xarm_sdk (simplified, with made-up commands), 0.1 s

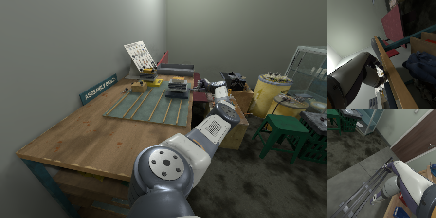R 625 1 110, 0 0 -100, 100 0 0, 96, tips 15 -12 123, 21 106 124, 4 106 125, -13 107 122, -28 104 102. L 378 933 18, -76 56 -33, -60 -80 0, 11, tips 15 -28 124, 16 -65 125, 7 -43 71, -10 -41 63, -21 -39 57. Base. Head 83 31. Camera 61 89 391, 10 85 -52, 99 -12 0
right.set_servo_cartesian([624.6, 1.0, 109.7, -180.0, 0.0, 90.0])
right.set_gripper_position(850)
right.move_thumb(14.9, -12.0, 123.1)
right.move_index(21.1, 105.6, 124.2)
right.move_middle(3.9, 106.3, 125.3)
right.move_ring(-12.5, 106.7, 121.6)
right.move_little(-28.1, 104.4, 102.2)
left.set_servo_cartesian([378.2, 932.8, 17.7, -179.8, 70.7, -36.4])
left.set_gripper_position(94)
left.move_thumb(14.7, -28.4, 124.0)
left.move_index(15.6, -65.0, 125.0)
left.move_middle(6.8, -42.9, 70.9)
left.move_ring(-9.7, -41.0, 62.8)
left.move_little(-21.4, -38.7, 57.0)
base.move(0.0, 0.0, 0.0)
head.move(83.1, 31.5)

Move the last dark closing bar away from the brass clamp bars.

right.set_servo_cartesian([624.6, 1.2, 109.6, -180.0, 0.0, 90.0])
left.set_servo_cartesian([378.1, 932.9, 17.8, -179.8, 70.8, -36.4])
left.set_gripper_position(93)
left.move_thumb(14.9, -28.1, 124.0)
left.move_index(15.1, -65.2, 125.0)
left.move_middle(5.8, -42.8, 73.4)
left.move_ring(-9.7, -41.0, 65.1)
left.move_little(-21.4, -39.0, 58.8)
base.move(0.1, 0.0, 0.0)
